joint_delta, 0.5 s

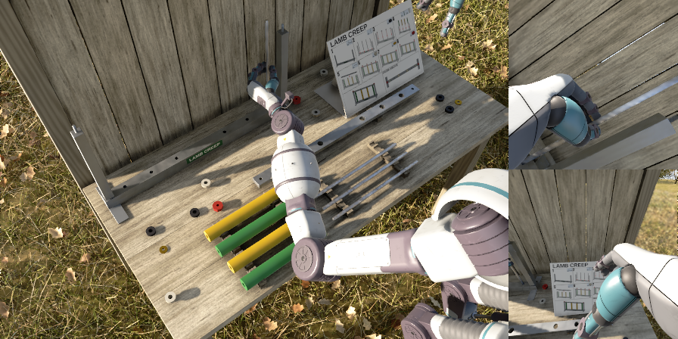R joints 130 86 -85 127 74 -66 79, 638 -362 432, 19 42 -89, 91 -42 0, 119, tips 21 -14 152, 30 130 154, 6 130 154. L joints 64 20 -38 84 -20 -21 147, 969 27 234, 60 -80 3, -80 -60 2, 6, tips 21 -45 153, 33 -72 154, 8 -72 154. Torso joints 421. Base. Camera -1 826 1326, 49 -36 -80, -63 -78 -4

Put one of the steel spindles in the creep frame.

R500500500501500500500500t500500500i500500500m500500500 L484490516496483515500494t503483494i499510497m500508497
